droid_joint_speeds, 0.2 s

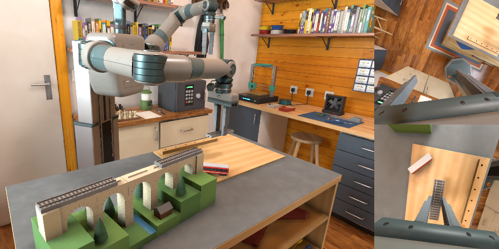R joints 87 32 -90 97 -93 88 6, 618 -134 132, 1 0 -100, -86 51 -1, 31. L joints -5 124 30 119 -50 92 -140, 388 400 435, 0 0 -100, 0 -100 0, 128. Torso joints 780. Base. Camera 835 -1153 470, -32 90 -29, 94 35 4

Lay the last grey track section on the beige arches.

[0.10, 0.49, 0.04, 0.24, 0.12, 0.06, -0.28, 1.00, 0.00, 0.00, 0.00, 0.00, 0.00, 0.00, 0.00, 0.00, 0.001, 0.000, 0.000, 0.00]
